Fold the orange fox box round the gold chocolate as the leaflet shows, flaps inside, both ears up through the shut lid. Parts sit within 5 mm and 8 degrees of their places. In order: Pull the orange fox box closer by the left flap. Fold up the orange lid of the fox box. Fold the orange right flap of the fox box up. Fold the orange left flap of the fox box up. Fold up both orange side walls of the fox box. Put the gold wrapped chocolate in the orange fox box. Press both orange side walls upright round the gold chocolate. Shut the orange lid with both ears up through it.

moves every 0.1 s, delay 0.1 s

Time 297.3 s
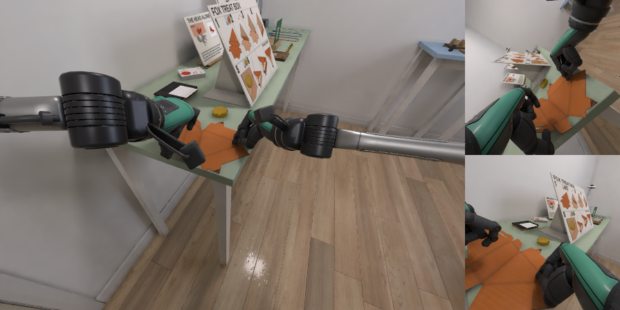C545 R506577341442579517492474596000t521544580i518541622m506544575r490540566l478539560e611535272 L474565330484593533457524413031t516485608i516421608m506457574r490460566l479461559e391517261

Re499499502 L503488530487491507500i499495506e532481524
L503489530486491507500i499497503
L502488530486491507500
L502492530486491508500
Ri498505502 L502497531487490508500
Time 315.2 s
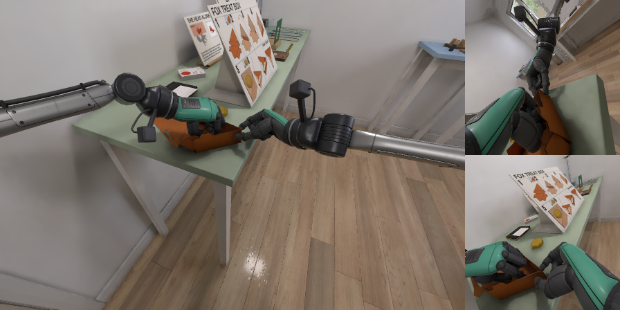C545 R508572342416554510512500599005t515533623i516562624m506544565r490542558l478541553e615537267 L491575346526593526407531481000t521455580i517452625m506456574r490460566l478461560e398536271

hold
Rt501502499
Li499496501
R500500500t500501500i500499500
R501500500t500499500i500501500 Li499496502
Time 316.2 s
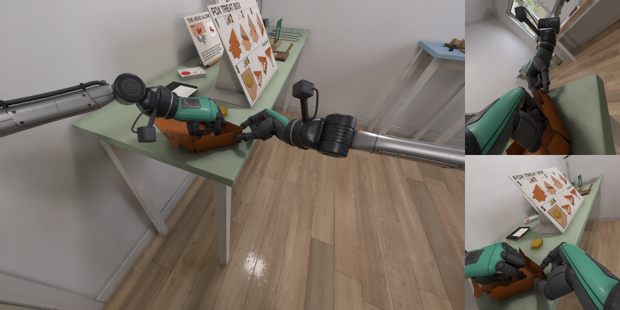C545 R509572342416553510511500599010t515530624i515565625m506544565r490542558l478541553e616537266 L491575346526593526407532481000t521455580i517451625m506456574r490460566l478461560e398536271

R502499500t501479500i500520499m500500502r500501504l501497503
R502499500t501474499i500523499m500500506r500501503l501498504 L499499500
R502499500t500487500i500512500r500500502 L499494500
R505497499500499498500t500498500i500502500m500499505r500500502 L499485500i500502499
R509495498500499497500t499504501i500496501r500499501l500500502 L499477500i500499500
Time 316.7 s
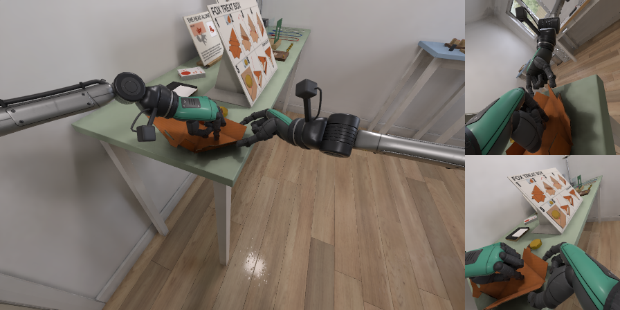C545 R510571342416553510511500599051t516502624i515591625m506544571r490543563l479539557e616536265 L491575345526593526407531481000t521455580i517453624m506456574r490460566l478461560e398536271

R511494498500500497500r500499501 L498469500500499500500
R511492499500500496500m500500501r500499501 L496463500498498499500i500499500e499482499
R510483500499500491500e503483496 L492460502495493497500i500499501
R508476501499500486500r500499501 L486462503491488496500
R499480507500496484500 L478466504490487495500
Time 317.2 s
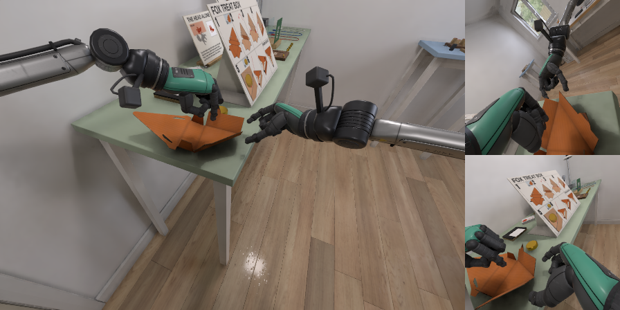C545 R515567341421560509511500599044t515506625i515587626m506543574r490542564l478539559e618531262 L489557346527593524409532475000t521455580i517452624m506456574r490460566l478461560e397528270

R490490515502491485500r500499501 L471472505489486495500i500501500
R484495520503489486500 L466478506489486495500
R484496521503490486500 L464481506489486495500
R484496520503490486500 L463483506490486495500
R485496520504489486500 L462483506490486495500e491494488
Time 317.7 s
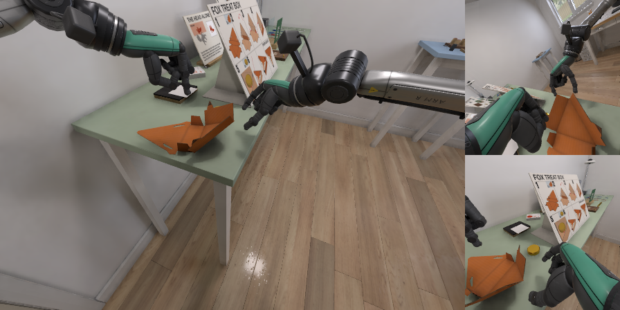C545 R512562349439579501496496600044t515506625i515587626m506543574r490540566l478539559e610523272 L474543348531594512422533447000t521455580i517453624m506456574r490460566l478461560e392523264

R485497520504489486500e473488521 L462484506489486495500e493492488
R484499520504490486500e471489519 L465486505490487495500e494492491
R484499519504490486500e470491518 L478491503494492497500e496497494
R484499519504490487500 Le499501499
R485498520504490487500
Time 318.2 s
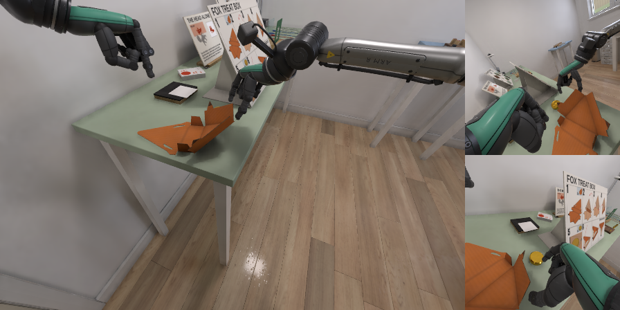C545 R504561360462593497475493596044t515506625i515587626m506543574r490540566l478539559e594518284 L456536350538593504439528425000t521455580i517453624m506456574r490460566l478461560e388521258

R485499520504490486500 L501499500
R484500519503489486500
R484499518503489486500
R484499518504490486500
R485500517504491487500
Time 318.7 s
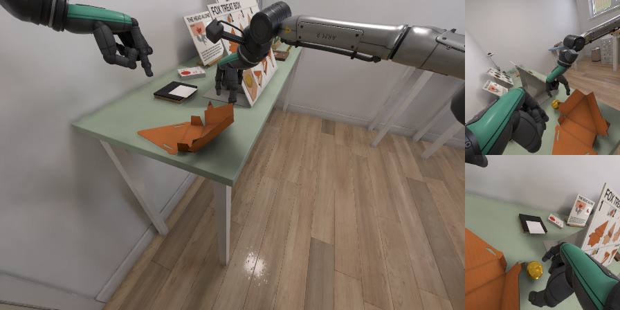C545 R497561371488599497454497589044t515506625i515587626m506543574r490540566l478539559e575516292 L456536350537593504439528425000t521455580i517453624m506456574r490460566l478461560e388521259

R491500511503494492500
hold
hold
hold
hold
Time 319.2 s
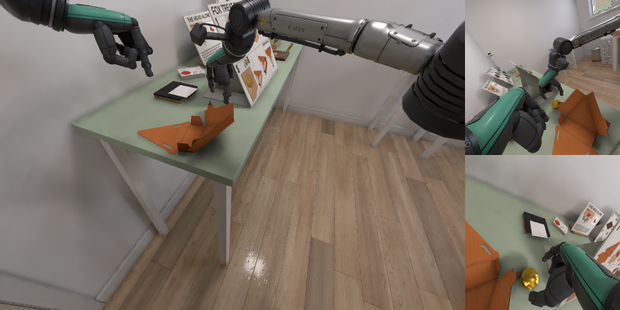C545 R494561376500600500446500584044t515506625i515587626m506543574r490540566l478539559e564517294 L456536350537593504439528425000t521455580i517453624m506456574r490460566l478461560e388521259

hold
R501512501 L491501501497497498500
R502523503 L482501502494493496500
R501529503500501500500 L478501503493492494500
R500526502 L478501503493492494500
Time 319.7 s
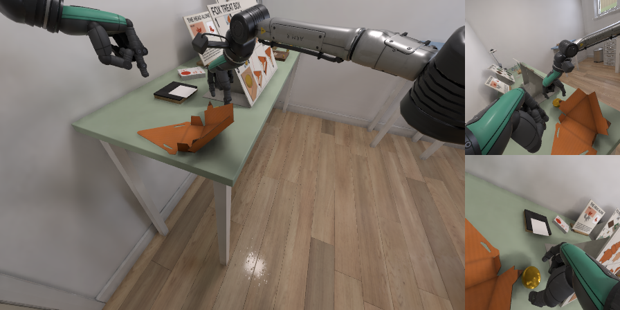C545 R494565376500600500446500584044t515506625i515587626m506543574r490540566l478539559e564519295 L454536351539592503442527423000t521455580i517453624m506456574r490460566l478461560e387521258

R500520500 L477501502492492495500
R500512499 L480501501493493495500
R500506499 L488500501496496497500e498499496
L496500500e500496499
hold
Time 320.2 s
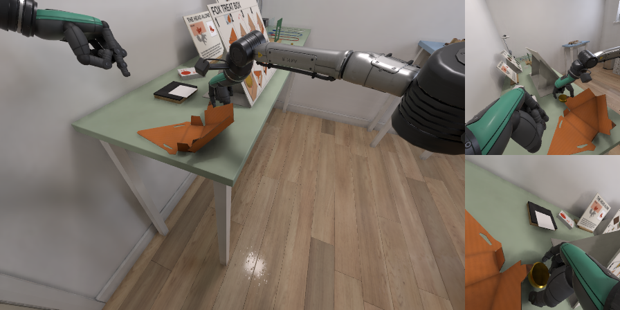C545 R494576377500600500447500585044t515506625i515587626m506543574r490540566l478539559e565523295 L443537352548587497457521412000t521455580i517453624m506456574r490460566l478461560e385522255

Rt500501500i500498500
Rt500503500i500496500
Ri500496500
Rt500503500i500496500
Rt500503500i500495500
Rt500503500i500495500
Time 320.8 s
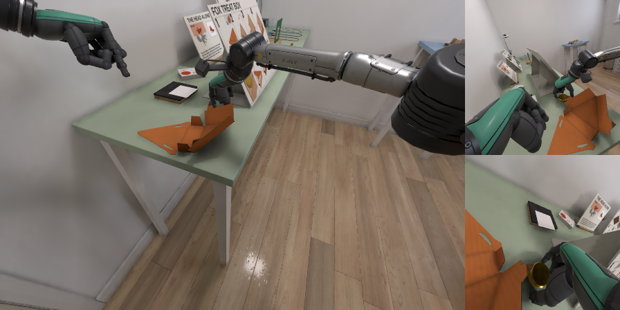C545 R494576377500600500447500585039t515509625i515583626m506543574r490540566l478539559e565523295 L443537352548588496456520412000t521455580i517453624m506456574r490460566l478461560e385522255

Rt500503500i500495500
Rt500503500i500495500
Rt500504500i499495500
Rt500501500i500498500
Rt501507499i501493499m500500498r500500499l501500499
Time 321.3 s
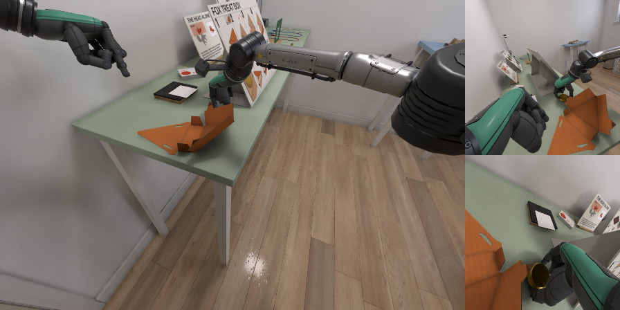C545 R494576377500600500447500585033t515512625i515576626m506543574r490540566l478539559e565523295 L443537352548588496456520412000t521455580i517453624m506456574r490460566l478461560e385522255

Rt501512499i502488498m500500497r500500497l501500497
R500499500t501514498i502486497m500500497 L498500500499499500500
R500495500t501516498i501484497m500500497r500500497l501500497 L491502501497496498500
R500490500m500500497r500500497 L483504502495493496500
R500484499m500500497l500500498 L481508501493492494500
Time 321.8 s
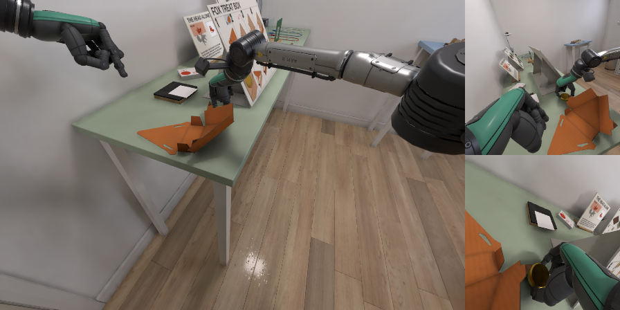C545 R494575377500600500447500585030t515514624i515574625m506543570r490540562l479539556e565523295 L440537352550587496460519410000t521455580i517453624m506456574r490460566l478461560e385522255

R500478499500501500500m500500497r500500497l500500498 L484512501493493494500
R500469498500506498500 L489516501493492495500
R498461496501512497500m500500497r500501497l500501498 L495519500492492495500
R495459491501515496500 L499521499492492495500
R494462484501515496500t500515498m500500497 L501521499493492495500
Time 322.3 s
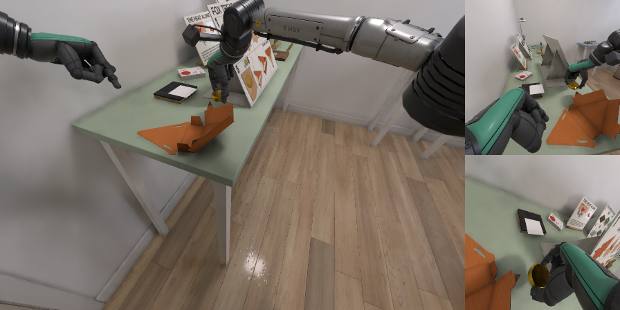C545 R494559376503600501458501591030t515514624i515574625m506544566r490541558l479540552e563515294 L434545353559580492475509403000t521455580i517453624m506456574r490460566l478461560e383525253

R491472475501515496500m500501498r499501499l500501499e491471491 L502521499493492494500
R488482466501515496500 L503520499494493495500
R486491461501515495500 L502512499496496497500
R485499460500515495500r500501499l500501499
R486506461500514496500
